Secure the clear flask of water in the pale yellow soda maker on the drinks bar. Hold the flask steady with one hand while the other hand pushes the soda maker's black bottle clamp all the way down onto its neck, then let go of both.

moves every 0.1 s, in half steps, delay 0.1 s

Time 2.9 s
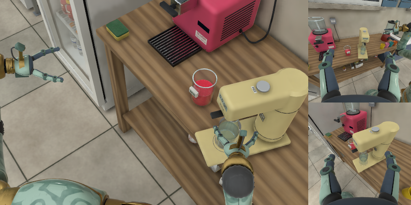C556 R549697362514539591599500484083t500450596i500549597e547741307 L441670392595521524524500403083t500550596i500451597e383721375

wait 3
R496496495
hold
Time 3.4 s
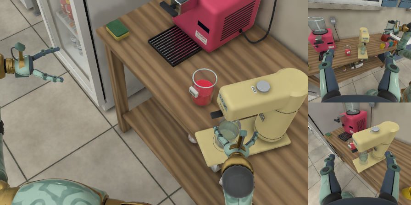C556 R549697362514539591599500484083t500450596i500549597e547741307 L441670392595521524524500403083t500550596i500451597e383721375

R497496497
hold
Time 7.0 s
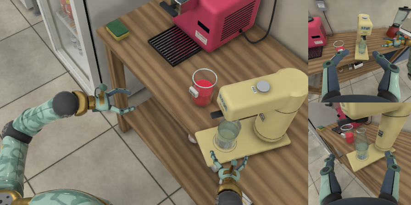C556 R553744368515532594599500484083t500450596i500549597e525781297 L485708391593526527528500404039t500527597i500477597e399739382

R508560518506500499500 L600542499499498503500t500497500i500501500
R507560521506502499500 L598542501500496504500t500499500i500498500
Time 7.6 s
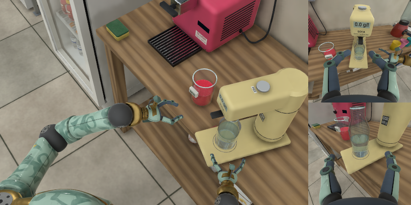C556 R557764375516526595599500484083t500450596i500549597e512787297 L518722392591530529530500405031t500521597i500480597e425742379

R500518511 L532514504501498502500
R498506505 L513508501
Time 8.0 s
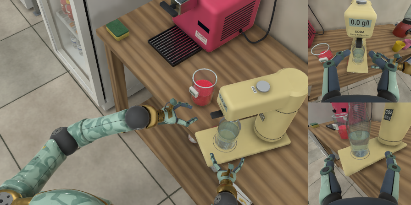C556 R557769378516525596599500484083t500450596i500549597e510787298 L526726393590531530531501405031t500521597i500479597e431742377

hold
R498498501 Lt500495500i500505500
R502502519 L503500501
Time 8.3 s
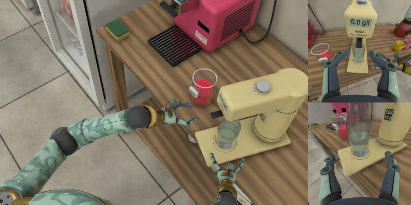C556 R557769378516525596599500484083t500450596i500549597e510787298 L526726394590531530531501405031t500521597i500479597e431742377

R505506541 L511502504t500494500i500505500
R509512566503500501500 L519506505497500499500t500494500i500505500
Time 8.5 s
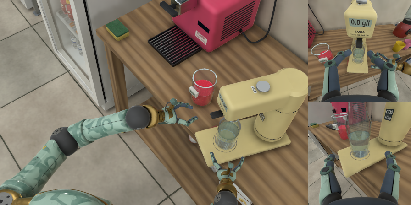C556 R557769380516525596599500484083t500450596i500549597e510787299 L527726394590531530531501405024t500518597i500482597e432742377

R511518582e515496570 L525508507t500495500i500505500
R510520585e514492572 L523508508t500494500i500505500
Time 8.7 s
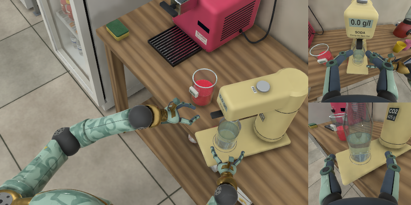C556 R559771387516524596599500484083t500450596i500549597e512787305 L529727395590531529531500405019t500514597i500485597e434741376

R507516577e514488564 L520506507t500494500i500505500
R506510554e511488545 L514504503t500494500i500505500
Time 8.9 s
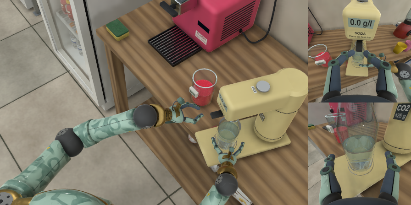C556 R560773397516524596599500484083t500450596i500549597e513786312 L532728396591531529531499405012t500511597i500488597e436741376

R503506532e506492530 L509502501t500494500i500505500
Re504496515 Lt500495500i500505500
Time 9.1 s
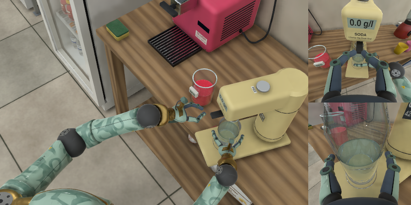C556 R561775403516524596599500484083t500450596i500549597e514785317 L534729397591531529531499405006t500507597i500490597e438740375

R498498501 Li500505500
Li500505500
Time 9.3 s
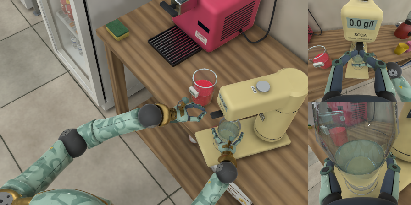C556 R561775405516524596599500484083t500450596i500549597e515785319 L535729397591531529531499405000t500504597i500493597e438740375

Lt500495498i500507497
Lt500484490i500521486
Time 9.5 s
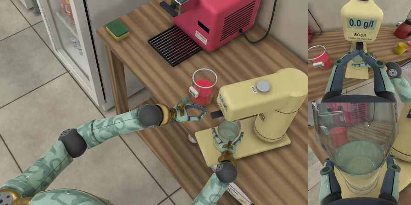C556 R561775405516524596599500484083t500450596i500549597e515785319 L535729397591531529531499405000t500503597i500494597e438740375

Lt500481488i500525482
L496496495t500490495i500514493
Lt500497498i500505498
L494496496
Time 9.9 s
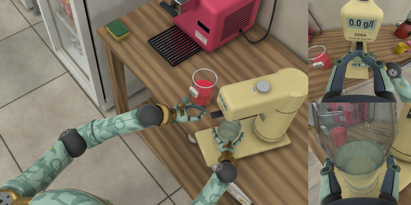C556 R561775405516524596599500484083t500450596i500549597e515785319 L535729397591531529531499405000t500502596i500496597e438740375

Li500505497
L497498497
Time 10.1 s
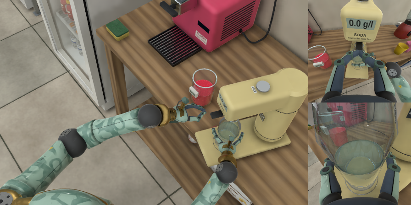C556 R561775405516524596599500484083t500450596i500549597e515785319 L534729396591531529531499405000t500503596i500495597e438740375

hold
Rt500505500i500495500 L502498499t500497498e501490502
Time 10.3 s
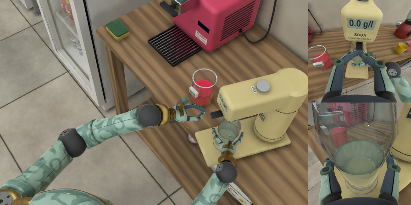C556 R561775405516524596599500484083t500450596i500549597e515785319 L534729396591531529531499405000t500502596i500495597e438740375

L510500502e510480502
Rt500505500i500496500 L517500504e513478499
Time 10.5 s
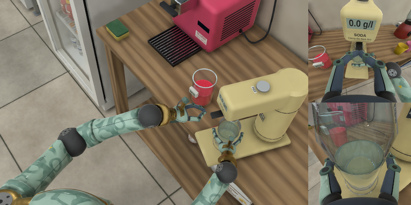C556 R561775405516524596599500484082t500453597i500546597e515785319 L535729397590531529531499405000t500503596i500495596e438739375

Rt500504500i500496500 L521500504e518476497
Rt500503500i500496500 L519502505
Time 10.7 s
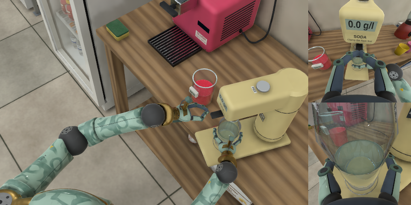C556 R561775405516524596599500484077t500456597i500544597e515785319 L538729397591531529531499405000t500503596i500495596e439737375

Rt500503500i500496500 L519504505i500505498
Rt500503500i500496500 L517506504
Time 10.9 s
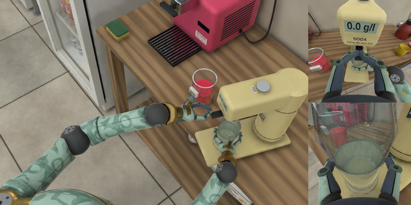C556 R561775405516524596599500484071t500458597i500541597e515785319 L540730398590531529531499405000t500503596i500495596e441735374

Ri500496500 L514510503502500499500
Rt500503500i500501500 L510512502
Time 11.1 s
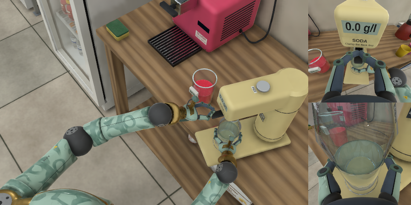C556 R561775405516524596599500484069t500460597i500540597e515785319 L542731399591531529531499405000t500503596i500495596e443734373

Rt500503501i500492501 L507512501
Rt500512501i500477500 L504512500
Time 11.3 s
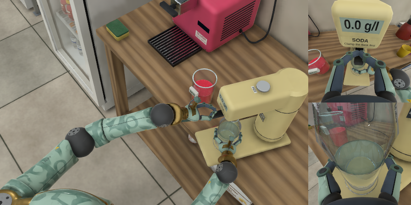C556 R561775405516524596599500484069t500461597i500541597e515785319 L544732399591531529531500405000t500503596i500495596e445735372

Rt500520500i500464496 L501512497
Rt500522499i500464495 L497514497
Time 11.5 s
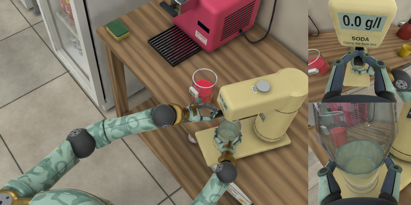C556 R561775405516524596599500484066t500462597i500538597e515785319 L544734400591531529531500405000t500503596i500495596e445735372

Rt500523498i500464493 L497514497t500497498
L497518497i500504498
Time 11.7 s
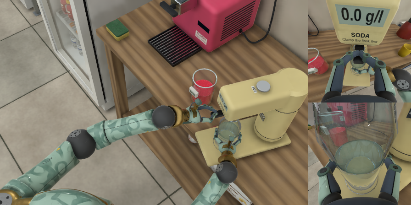C556 R561775405516524596599500484064t500462597i500538597e515785319 L544736400591531529531500405000t500503596i500495596e445736372

L497526497t500494496i500509495
L497534499t500487492i500520487
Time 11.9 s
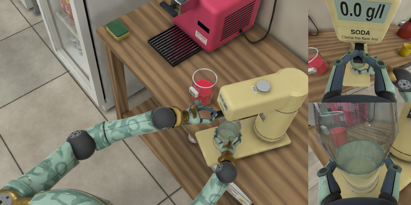C556 R561775405516524596599500484064t500463597i500538597e515785319 L544737400591530529531500405000t500503595i500495596e445737371

L497534499t500481487i500526479
L496532500i500525481
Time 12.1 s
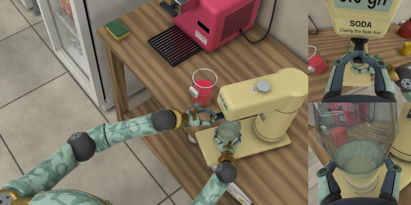C556 R561775405516524596599500484064t500463597i500538597e515785319 L545739399591530529531500405000t500502595i500496596e445738371

L496528500t500482488i500525481
L496520500501500502500t500482488
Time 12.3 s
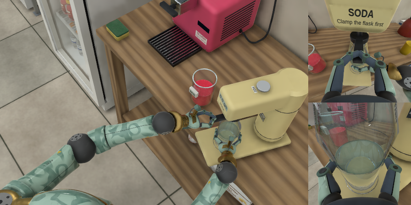C556 R561775405516524596599500484064t500463597i500538597e515785319 L545743399591530529531500405000t500501595i500496595e445740371

L496514500
L496514500t500482488i500526481
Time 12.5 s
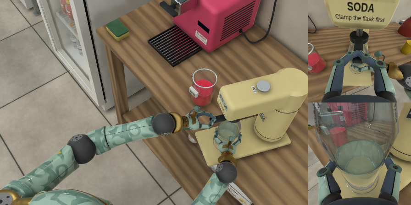C556 R561775405516524596599500484064t500463597i500538597e515785319 L545744399591529529530500405000t500501595i500496595e445741370

hold
hold
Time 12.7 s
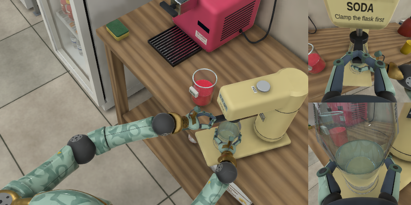C556 R561775405516524596599500484064t500463597i500538597e515785319 L545744399591529529530500405000t500501595i500496596e445741370

hold
Lt500482488
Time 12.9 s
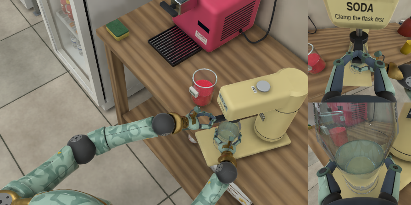C556 R561775405516524596599500484064t500463597i500538597e515785319 L545744399591529529530500405000t500501595i500496596e445741370

R500498500
hold
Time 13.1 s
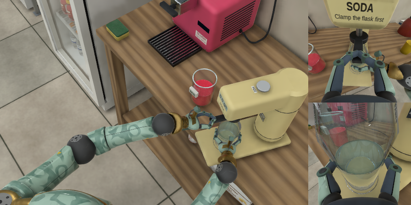C556 R561775405516524596599500484064t500463597i500538597e515785319 L545744399591529529530500405000t500500595i500496596e445741370

R500498500 Li500527480
hold
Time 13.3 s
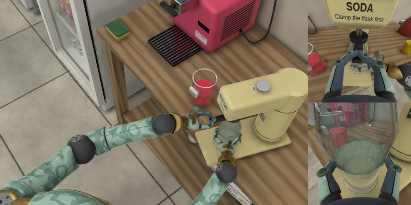C556 R561775405516524596599500484064t500463597i500538597e515785319 L545744399591529529530500405000t500500595i500495596e445741370

hold
Rt500517500i500472497 L494512502i500527481
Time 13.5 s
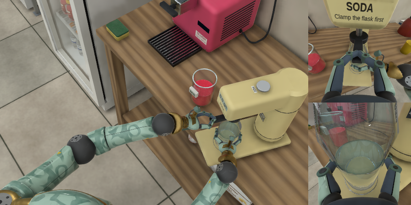C556 R561775405516524596599500484064t500463597i500538597e515785319 L545744399591529529530500405000t500500595i500495596e445741370

Rt500506501i500490501 L494508502t500492494i500517489
Rt500499500i500501500 L496506502t500512501i500496499
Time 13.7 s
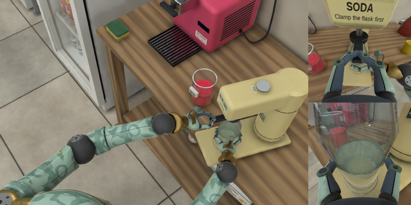C556 R561775405516524596599500484065t500463597i500538597e515785319 L545744399591529529530500405000t500500595i500496596e445741370

Rt500497500i500503500 L496502502t500525502i500479501
R496496495t500495500i500504500 L495494498499500503500t500527501i500477501
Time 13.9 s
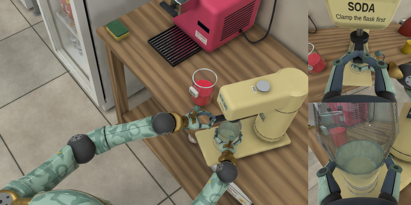C556 R562775405516524596599500484067t500461597i500540597e515785319 L545744400591530529530500405000t500502595i500496595e445740370

R495494489500498500500t500491500i500509500 L491484493t500527501i500478501
R494490472t500491500 L479468492t500512499i500489500
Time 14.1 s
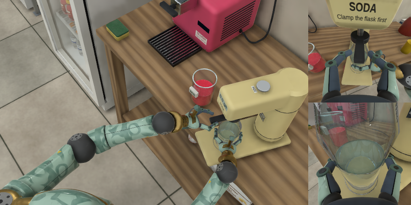C556 R561775405515524596599500484074t500458597i500543597e515785319 L544743400591531529530500405034t500524596i500479597e445740371

R490486452i500504500 L466460486t500501500i500496500
R485480428t500498500e486510452 L448456481
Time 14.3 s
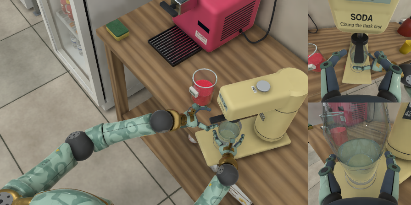C556 R561774402515524596599500485083t500451597i500549597e515785317 L542740399591531529530500405048t500532596i500472597e443740372

R484476411e481510441 L433456476t500497501i500501500
R484476411 L426460475
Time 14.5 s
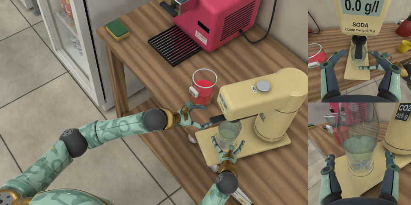C556 R560772393515524596599500485083t500450597i500549597e514786311 L536735397591531529530500405046t500529596i500472597e439740375

R485480419 L431466475t500499500
R489484439 L446476480
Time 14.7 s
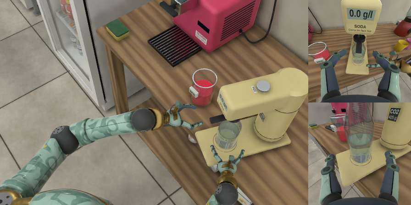C556 R558770384515524596599500485083t500450597i500549597e512787304 L528731395591531529530500405045t500528597i500472597e432740377

R493488459 L463484485
R496494480 L480492493
